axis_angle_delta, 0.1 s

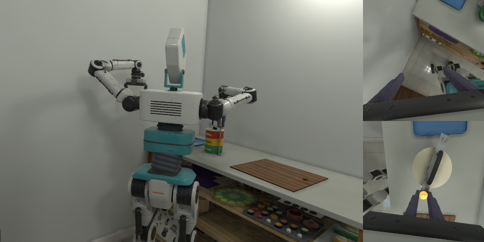R 535 -245 226, 0 0 -100, 72 -70 0, 25. L 331 341 363, 0 0 -100, 0 -100 0, 128. Base. Camera -1365 -388 527, 96 22 -15, 23 -97 6

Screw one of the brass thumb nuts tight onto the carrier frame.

right position: -0.1 0.0 -0.1; rotation: 0.00 0.00 -1.00 29.0; gripper: 0.0
left position: 0.0 0.0 0.0
base: 0.0 0.0 0.0
